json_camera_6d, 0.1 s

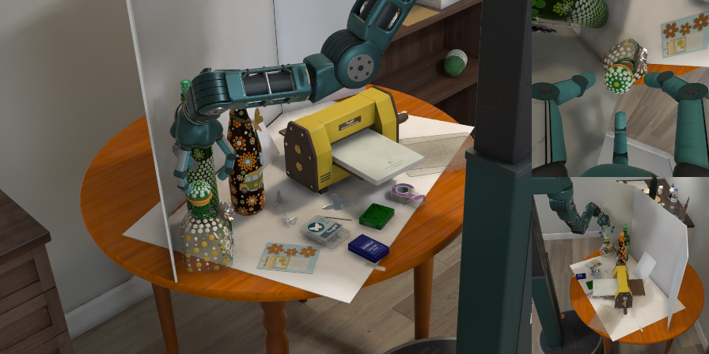R -131 -7 1655, 0 77 64, 52 54 -66, 72, tips 0 -45 153, 38 22 152, -38 22 152. Camera 1074, -8 -85 -53
{"arm": {"position": [-0.131, -0.007, 1.655], "rotation": [0.852, -0.333, 0.405, 0.524, 0.542, -0.657], "gripper": 0.072, "thumb": [0.000, -0.045, 0.153], "index": [0.038, 0.022, 0.152], "middle": [-0.038, 0.022, 0.152]}}

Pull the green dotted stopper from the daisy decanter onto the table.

{"arm": {"position": [-0.131, -0.007, 1.656], "rotation": [0.854, -0.326, 0.407, 0.521, 0.544, -0.657], "gripper": 0.072, "thumb": [0.000, -0.045, 0.153], "index": [0.038, 0.022, 0.152], "middle": [-0.038, 0.022, 0.152]}}
